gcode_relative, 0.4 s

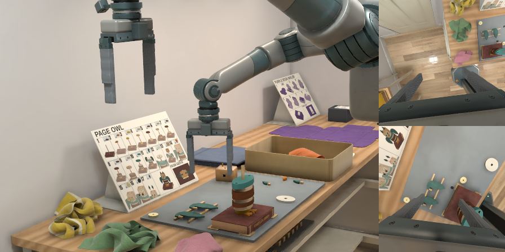R 638 -96 153, -2 0 -100, -95 -31 2, 111. L 519 430 483, 0 0 -100, 0 -100 0, 128. Base. Camera -331 1461 680, 55 -81 -20, -83 -55 -3

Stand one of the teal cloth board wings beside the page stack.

T1 G91 G1 X16.9 Y-3.9 Z-60.1 A-0.2 B-0.3 C1.7 S111.1
